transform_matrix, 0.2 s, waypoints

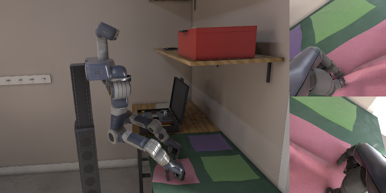R 314 -384 14, 5 15 -99, 95 -30 0, 37, tips 15 11 124, 15 82 125, 6 44 75, -10 40 66, -22 39 59. L 382 -216 15, -5 -16 -99, -97 24 1, 0, tips 15 -38 125, 19 -52 126, 6 -45 63, -10 -43 56, -22 -42 51. Base. Camera -85 -1339 721, 25 94 -25, 96 -26 -4
right matrix: 0.298 0.953 0.052 0.314 0.941 -0.303 0.152 -0.384 0.160 0.003 -0.987 0.014; gripper: 0.037; thumb: 0.015 0.011 0.124; index: 0.015 0.082 0.125; middle: 0.006 0.044 0.075; ring: -0.010 0.040 0.066; little: -0.022 0.039 0.059
left matrix: -0.239 -0.969 -0.053 0.382 -0.956 0.245 -0.160 -0.216 0.168 0.012 -0.986 0.015; gripper: 0.000; thumb: 0.015 -0.038 0.125; index: 0.019 -0.052 0.126; middle: 0.006 -0.045 0.063; ring: -0.010 -0.043 0.056; little: -0.022 -0.042 0.051
base: 0.000 0.000 0.000

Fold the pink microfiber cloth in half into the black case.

right matrix: 0.299 0.953 0.047 0.314 0.940 -0.303 0.157 -0.383 0.164 -0.002 -0.987 0.011; index: 0.015 0.082 0.126; ring: -0.010 0.041 0.065; little: -0.021 0.039 0.059
left matrix: -0.230 -0.972 -0.053 0.381 -0.959 0.235 -0.157 -0.214 0.165 0.015 -0.986 0.009; thumb: 0.017 -0.053 0.120; index: 0.019 -0.037 0.120; ring: -0.010 -0.042 0.057; little: -0.021 -0.042 0.051
base: 0.000 0.000 -0.001
